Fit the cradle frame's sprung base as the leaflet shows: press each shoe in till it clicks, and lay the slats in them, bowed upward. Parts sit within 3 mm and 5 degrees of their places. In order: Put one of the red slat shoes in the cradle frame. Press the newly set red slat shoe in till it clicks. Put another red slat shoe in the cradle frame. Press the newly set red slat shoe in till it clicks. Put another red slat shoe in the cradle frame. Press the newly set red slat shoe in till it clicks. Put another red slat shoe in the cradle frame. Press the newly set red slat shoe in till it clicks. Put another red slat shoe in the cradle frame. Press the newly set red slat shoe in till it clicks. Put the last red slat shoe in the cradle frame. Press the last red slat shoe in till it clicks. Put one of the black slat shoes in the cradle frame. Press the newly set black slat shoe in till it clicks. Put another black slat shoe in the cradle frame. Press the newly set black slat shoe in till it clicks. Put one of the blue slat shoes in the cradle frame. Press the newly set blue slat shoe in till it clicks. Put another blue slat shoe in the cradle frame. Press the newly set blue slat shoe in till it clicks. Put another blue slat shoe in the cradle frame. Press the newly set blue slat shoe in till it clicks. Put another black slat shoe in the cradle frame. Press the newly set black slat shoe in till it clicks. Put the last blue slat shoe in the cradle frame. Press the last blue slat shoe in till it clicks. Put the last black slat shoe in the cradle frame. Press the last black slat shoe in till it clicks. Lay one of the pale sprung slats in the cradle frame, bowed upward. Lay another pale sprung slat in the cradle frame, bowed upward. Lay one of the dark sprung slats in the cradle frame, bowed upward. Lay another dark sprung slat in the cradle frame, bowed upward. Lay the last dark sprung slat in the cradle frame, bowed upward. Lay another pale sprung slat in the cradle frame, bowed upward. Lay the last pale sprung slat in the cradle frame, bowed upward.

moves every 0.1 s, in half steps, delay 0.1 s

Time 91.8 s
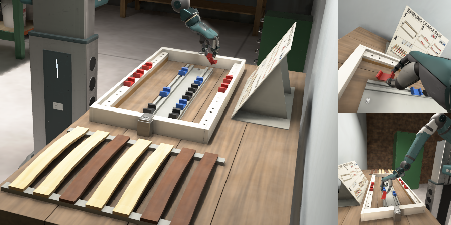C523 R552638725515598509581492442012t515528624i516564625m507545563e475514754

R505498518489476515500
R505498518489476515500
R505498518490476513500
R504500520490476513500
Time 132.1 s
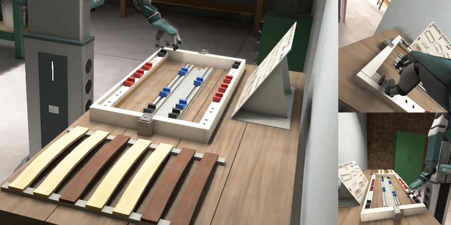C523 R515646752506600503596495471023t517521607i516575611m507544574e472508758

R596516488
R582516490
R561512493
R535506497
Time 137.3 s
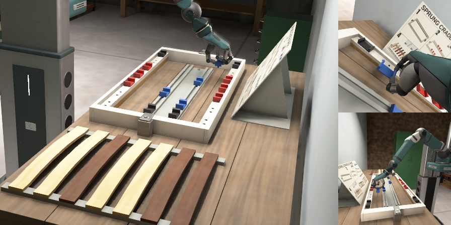C523 R564643702505600505596497473012t517528607i518564608m507544564e472530715

R549498494
R524498496
hold
hold
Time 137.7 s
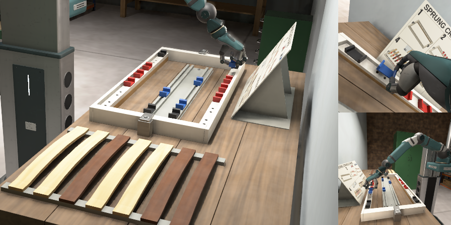C523 R573642701505600506596497473012t517528607i518564608m507545563e474535715

hold
hold
R500516500
R500530500503502499500
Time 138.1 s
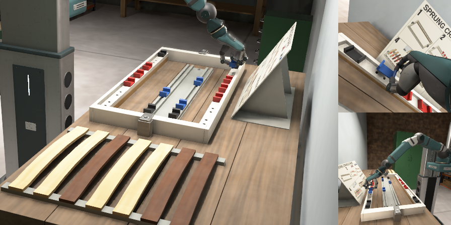C523 R573642700505600506596496473012t517528607i518564608m507545563e474536715

R500534500
R500524500
R500518500
R500514500500500500500
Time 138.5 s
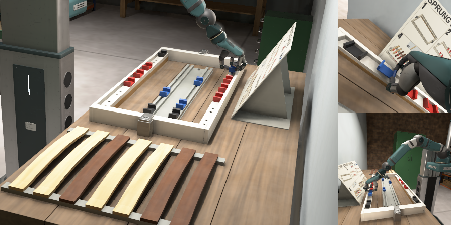C523 R573648701506600506596496472012t517528607i518564608m507545563e475540715

R500510500
hold
hold
Rt501503499i501496499
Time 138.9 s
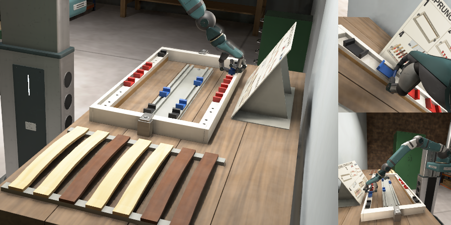C523 R573650701506600506596496472012t517528607i518564608m507545563e475541715

Rt500499500i500499500
Rt500498500i500502500
Rt499495501i499504500
Rt499493500i499508500m500499503
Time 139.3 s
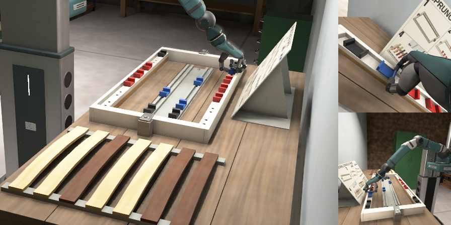C523 R573650701506600506596496472015t517525608i518565607m507545563e475541715

Rt499494499i499509500m500499506
Rt500499498i499508500
Rt500501499i499506500m500500506
R502492501i499503501m500500506
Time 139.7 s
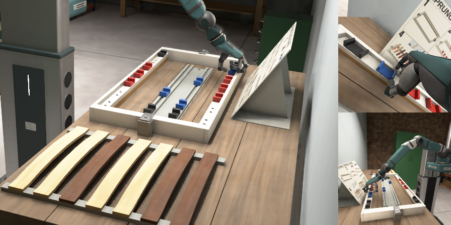C523 R573650701506600506596496472023t517521606i516574607m507544569e475541715

R504478502t500501500
R513474506496494503500i500498501
R524486514493486506500i500497500
R533500520492484507500i501497500
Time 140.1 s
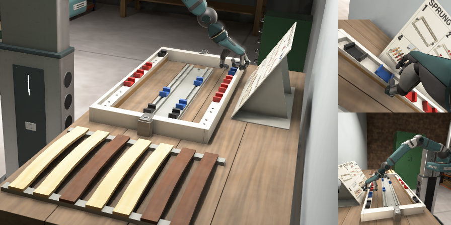C523 R575646702504600504597498476022t517522606i516574608m507544574e476541716

R534508521492484507500
R525516516494488504500i500499500
R512528508
R504536502498498499500
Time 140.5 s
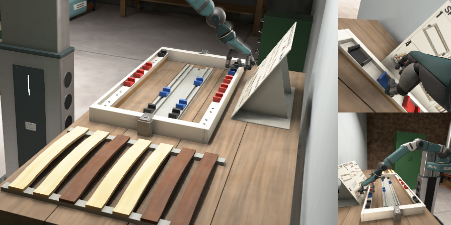C523 R580649705500600500599500484021t517522606i517572608m507544574e477549717

R500532500
R500528500
R500532500
R500536500t500500502
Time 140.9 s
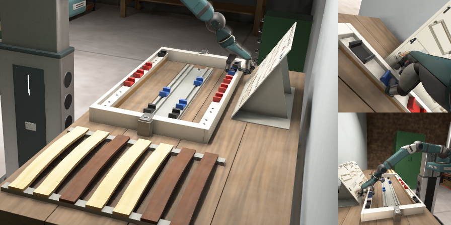C523 R580653705500600500599500485021t517522605i517572608m507544574e478553717

hold
hold
Rt500499503
hold
Rt500499504
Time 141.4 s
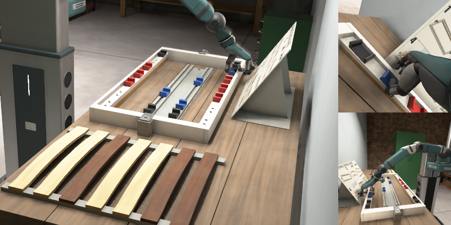C523 R580653705499600500599500485021t517522605i517572608m507544574e478554717

Rt499499504
R501526503t499498505
R499512502
R492488498
R481458493
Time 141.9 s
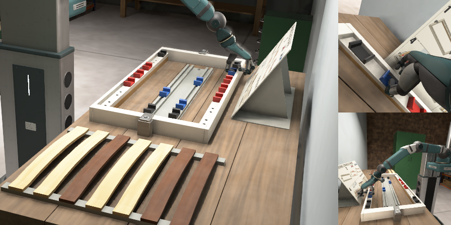C523 R580652704499600500599501484021t517522608i517572608m507544574e478551717

R459448483497502501500t499497502
R430466471498502504500t500500498
R409494463497502507500t500501497
R404504459497502507500
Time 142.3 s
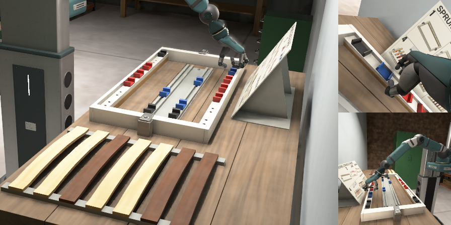C523 R567645699497600498599502483022t516521608i517572608m507544574e474535714

R406506455497504507500
R408510447497508505500
R414516444498512504500
R420518440499514502500
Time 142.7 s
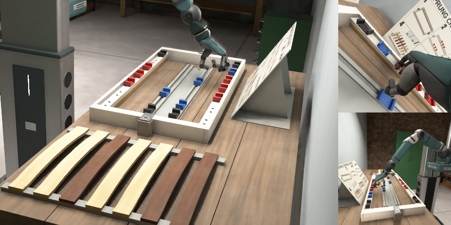C523 R548647689495600497597505478022t516521607i517572608m507544574e468525709

R434514449499512502500
R450512461499508502500
R470508475499506502500
hold
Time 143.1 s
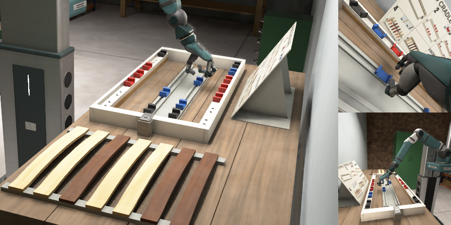C523 R538650681494600497596505472022t516521607i517572608m507544574e466523704

hold
R500500500500500500500
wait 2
R500512500
R500524500
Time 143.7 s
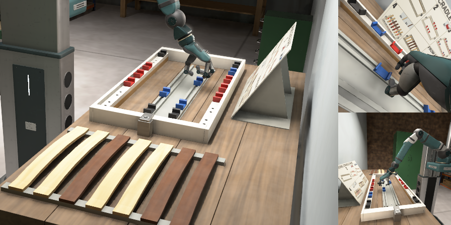C523 R537650681494600497596505471022t516521607i517572608m507544574e466523704

R501532498
R501528498t501505500i501495500
R498520499
R499510502i501495500
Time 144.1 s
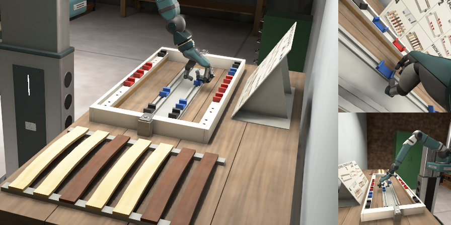C523 R538656680494600497596505471018t517523607i517570608m507544574e468527703

R500504500i500495500
Rt500501500i500495500
Rt500502500i500495500
Rt499499499i500499499
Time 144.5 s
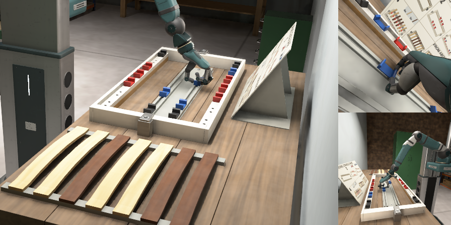C523 R537657680494600497596505471013t517526607i517565608m507544574e468528703

Rt500503498i501497498m500500498
Rt500506497i501495496m500500497
R499498502m500500497
R499482502t501506498i501492497m500500497
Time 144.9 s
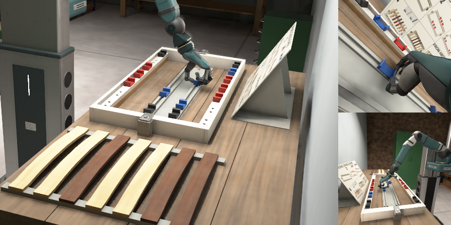C523 R537657680494600497596505471012t517528606i518565607m507544572e468528703

R497464501m500500497
R484444506m500500497
R467436513m500500497
R439452526
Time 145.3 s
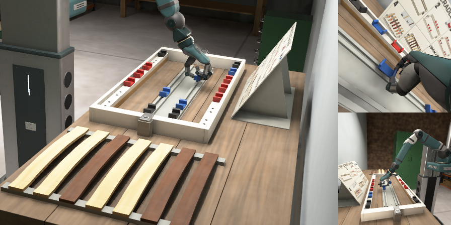C523 R535648681494600497596505471011t518528606i517565608m507544568e463518705

R412478536500500500500m500500497
R398494542499500497500
R395496543m500500497
R395496543500498500500
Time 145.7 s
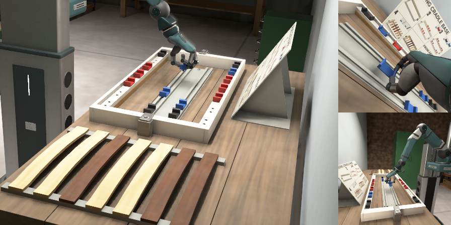C523 R518643688496600497596503471011t518528606i517565608m507544565e457508707

R397498544500498500500
R400498543t499505498m500501499
R406498540
R426498529500500500500
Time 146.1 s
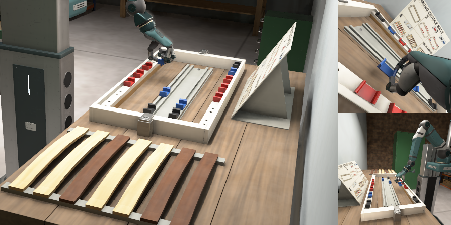C523 R497642697497600496596502472011t518528606i517565608m507544563e452502710

R449500520
R475500510
hold
R499500502
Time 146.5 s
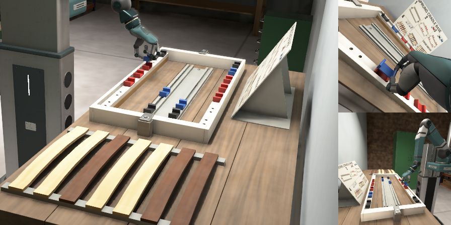C523 R488642701497600496596502472012t517528606i517565608m507545563e451501710

hold
B501500500
B509500500
B524500500
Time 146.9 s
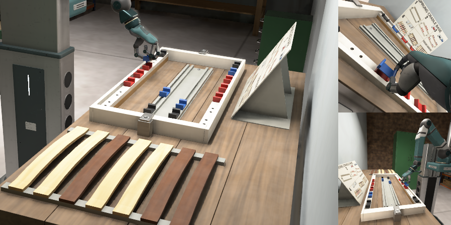C523 R488642701497600497596502472012t517528606i517565608m507545563e452501711

B540500500
R502500505 B548500501
B546500501
B535500501
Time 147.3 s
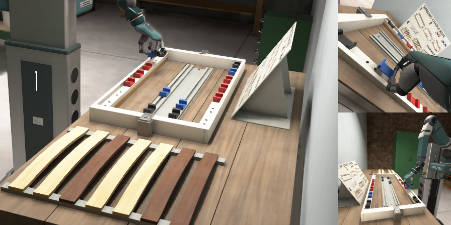C523 R493642719497600496596502473012t517528606i517565608m507545563e457501728

B518500500
hold
hold
hold
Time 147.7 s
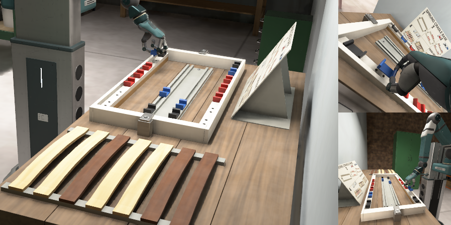C523 R494642723497600497596502473012t517528606i517565608m507545563e458501732

hold
hold
hold
hold
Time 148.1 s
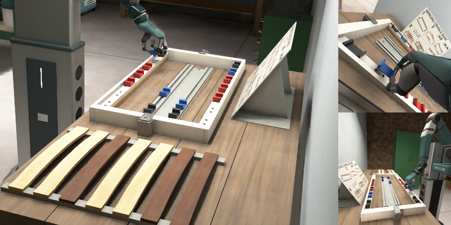C523 R494642723497600496596502473012t517528606i517565608m507545563e458501732

hold
R501514503500500500500
R501528503
R501532503
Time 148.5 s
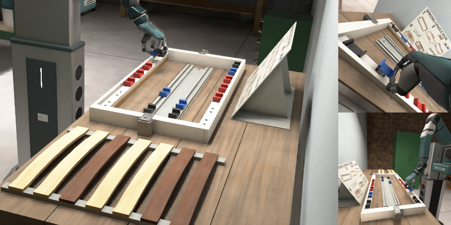C523 R494645723497600497596502473012t517528606i517565608m507545563e460504732

R501524503
R499518502
R500514500
R500510500
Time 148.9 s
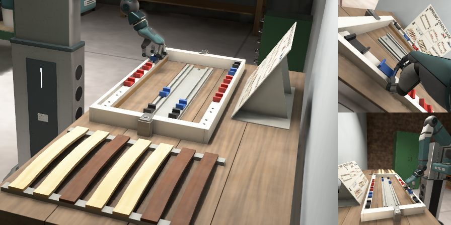C523 R494649724497600497596502473012t517528606i517565608m507545563e464508731

hold
hold
Rt500502499i501495498
Rt501500500i500499500
Rt500498500i500502500
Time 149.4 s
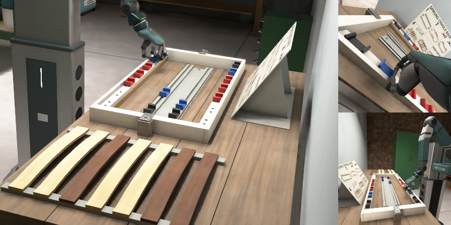C523 R494650724497600497596502473012t517528606i517565608m507545563e464508731

Rt500495502i500504500
Rt499492501i499507499m500499503
Rt499491502i499507499m500499506
Rt499492501i499504499m500500507
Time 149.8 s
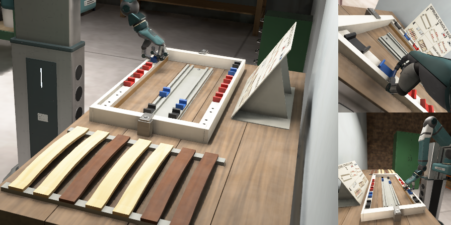C523 R494650724497600497596502473018t517524606i517571608m507544564e464508731

Rt499494500i500501500m500500506
R498494504i500499500m500500506
R495480506501500498500
R489476519502502496500t500502500
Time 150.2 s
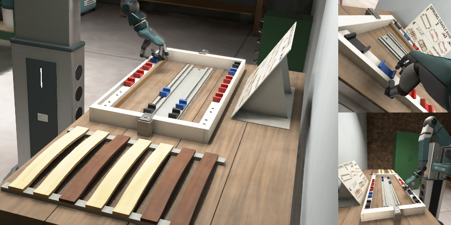C523 R494649724497600497596502473026t516517606i517573608m507544572e463506731

R478488538504502495500t501504500
R477510540504500495500
R486530524504500497500
R496536509
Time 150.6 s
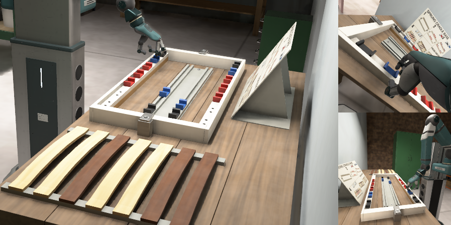C523 R490648730500600500596500473022t517521606i517572608m507544574e465508734

R499534502t500501500
R499528502
R496528503
R496530503
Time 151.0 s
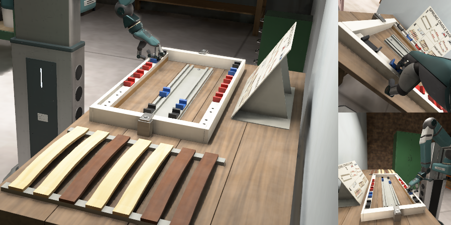C523 R490653730501600500596499472021t517522606i517571604m507544574e469513733

Ri499501505m499500501
Ri499502506
Ri499502507
Ri499503508
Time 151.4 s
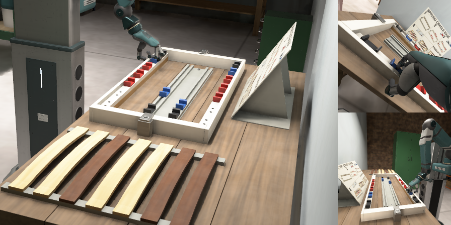C523 R491653730504600500596496472020t517522606i517571603m506543574e469514733

hold
Ri498504509
R495518502t500499500i498505509
R494504504
R504482502i498506509
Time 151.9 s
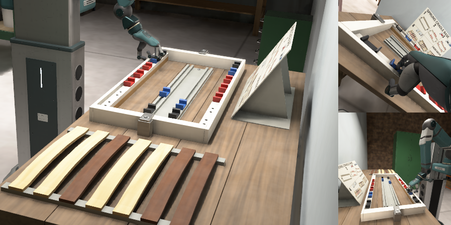C523 R491653730503600500596497471020t517522606i517570606m506544575e468513733

R520458496500498504500i498506507
R546454486498500499500i499506503
R572472479500502496500i501500497
R593498476499502493500i501498496
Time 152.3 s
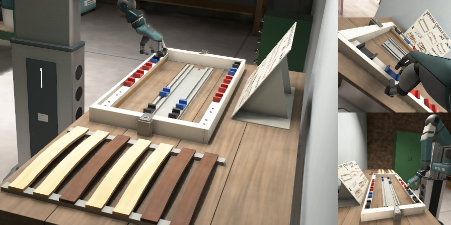C523 R497645729503600500596497472024t517521606i515577614m506544575e463506735

R603510474499502493500i501497496
R600514476i501497496
R593514477500500496500
R577516481
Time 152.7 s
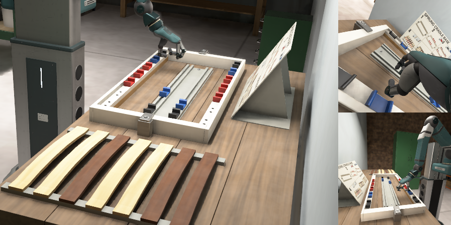C523 R517647724506600500596494471023t517521606i517573608m506544575e467511734

R558514485
R535508492
R515502496
hold
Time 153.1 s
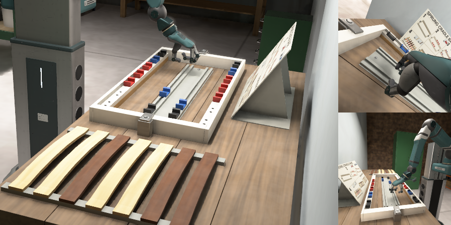C523 R528650722507600500596493471022t517521606i517573607m506544575e470515733

hold
hold
B497500500
B489500500
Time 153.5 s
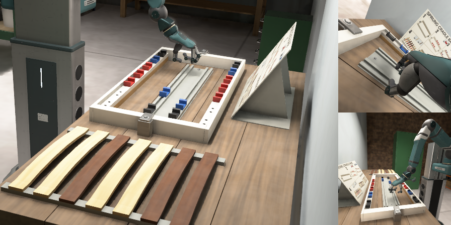C523 R528650721507600500595493471022t517521606i517573607m506544575e470515733

B478500500
B466500500
B455500501
B445500501
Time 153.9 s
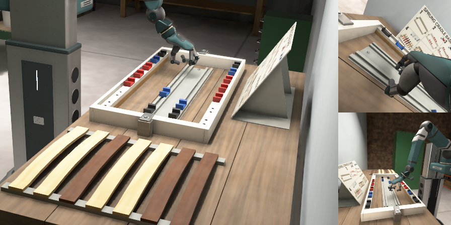C523 R524650709507600500595493471022t517521606i517573607m506544575e466515721

B438500501
B434500500
B431500501
B430500501
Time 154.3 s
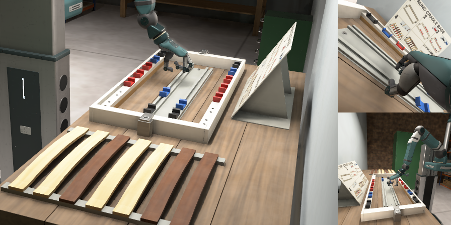C523 R517650684507600500596493471022t517521606i517573607m506544575e459515696

B432500501
B437500500
B444500500
B452500500
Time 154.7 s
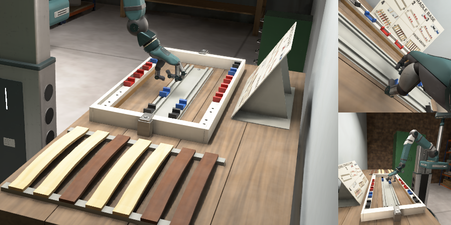C523 R509650659508600500596493471022t517521606i517573607m506544575e451515671

B462500501
B474500501
B486500500
hold
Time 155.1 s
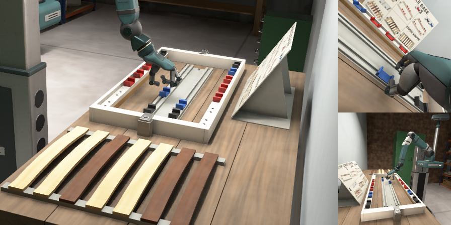C523 R506650648508600500596493472022t517521606i517573607m506544575e448515659

hold
R500502500 B500500500
R499512497
R497522492
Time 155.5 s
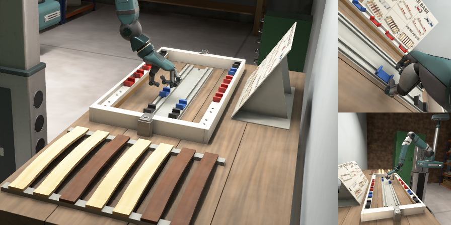C523 R506651647507600500596493472022t517521606i517573607m506544575e449516659

R497528492
R497528492498500499500t500503500i500495500
R498520495
R499510497500500500500t500504500
